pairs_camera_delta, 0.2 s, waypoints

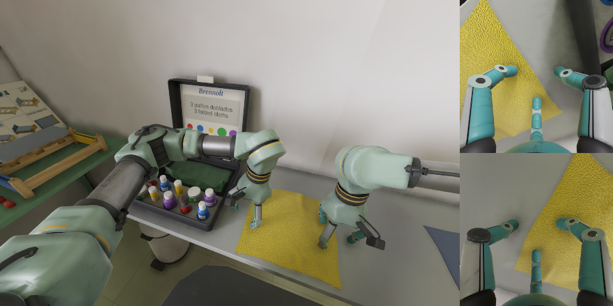R 279 219 477, 8 82 56, -92 -16 36, 70, tips 0 -41 147, 39 22 147, -38 21 147. L 59 175 538, -7 78 62, -94 -26 21, 70, tips 0 41 146, 38 -21 146, -38 -21 147. Base. Head 20 36. Camera 476, 0 -81 -59

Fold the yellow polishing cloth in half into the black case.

R: position x=-1 y=+1 z=+2 rotation rx=-0.1 ry=+0.2 rz=-0.3 grip=-18 thumb thumb_x=+0 thumb_y=+5 thumb_z=+0 index index_x=-4 index_y=-2 index_z=+0 middle middle_x=+5 middle_y=-3 middle_z=+0 | L: position x=+1 y=+2 z=+0 rotation rx=-0.1 ry=-0.2 rz=+0.2 grip=-9 thumb thumb_x=+0 thumb_y=-5 thumb_z=+0 index index_x=-5 index_y=+2 index_z=+0 middle middle_x=+5 middle_y=+2 middle_z=+0 | base forward=+0 left=+0 turn_left=+0.0
